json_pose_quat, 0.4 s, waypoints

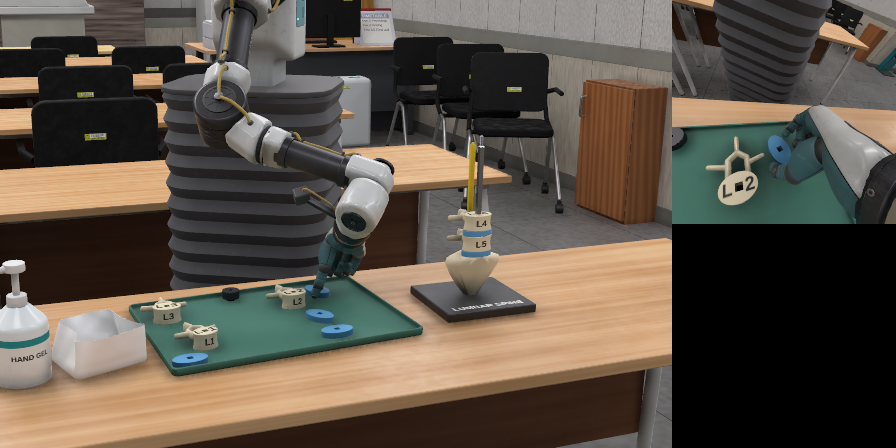R 194 -437 23, -36 -1 -93, -6 100 2, 29, tips 15 16 124, 15 77 126, 6 44 75, -10 40 66, -22 39 60. Base. Camera 492 -2028 575, -16 95 -26, 99 17 1
{"arm": {"position": [0.194, -0.437, 0.023], "rotation": [0.184, 0.032, -0.982, -0.002], "gripper": 0.029, "thumb": [0.015, 0.016, 0.124], "index": [0.015, 0.077, 0.126], "middle": [0.006, 0.044, 0.075], "ring": [-0.010, 0.040, 0.066], "little": [-0.022, 0.039, 0.060]}, "base": [0.000, 0.000, 0.000]}

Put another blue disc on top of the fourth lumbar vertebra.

{"arm": {"position": [0.194, -0.436, 0.018], "rotation": [0.183, 0.032, -0.983, 0.000], "gripper": 0.027, "thumb": [0.015, 0.019, 0.124], "index": [0.015, 0.074, 0.126], "middle": [0.006, 0.043, 0.074], "ring": [-0.010, 0.040, 0.067], "little": [-0.021, 0.039, 0.059]}}
